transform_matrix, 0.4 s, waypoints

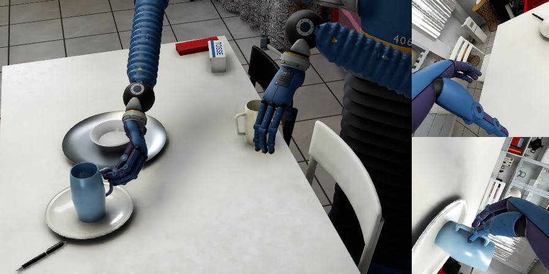R 902 -488 808, 83 -26 -50, 28 96 -3, 13, tips 15 30 144, 23 61 142, 6 56 143, -10 54 137. L 781 -78 1015, 0 0 -100, -100 0 0, 116, tips 15 27 139, 23 -111 142, 6 -111 142, -10 -112 137. Camera 1933 496 1894, -68 -45 -57, -53 85 -4
right matrix: -0.487 0.282 0.827 0.902 0.113 0.959 -0.260 -0.488 -0.866 -0.034 -0.499 0.808; gripper: 0.013; thumb: 0.015 0.030 0.144; index: 0.023 0.061 0.142; middle: 0.006 0.056 0.143; ring: -0.010 0.054 0.137
left matrix: 0.001 -1.000 -0.003 0.781 -1.000 -0.001 0.002 -0.078 -0.002 0.003 -1.000 1.015; gripper: 0.116; thumb: 0.015 0.027 0.139; index: 0.023 -0.111 0.142; middle: 0.006 -0.111 0.142; ring: -0.010 -0.112 0.137

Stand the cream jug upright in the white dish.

right matrix: -0.486 0.282 0.827 0.899 0.113 0.959 -0.260 -0.487 -0.866 -0.034 -0.498 0.811; gripper: 0.032; thumb: 0.015 0.019 0.145; index: 0.023 0.068 0.142; middle: 0.006 0.064 0.142; ring: -0.010 0.065 0.137
left matrix: 0.001 -1.000 -0.003 0.781 -1.000 -0.001 0.003 -0.078 -0.003 0.003 -1.000 1.015
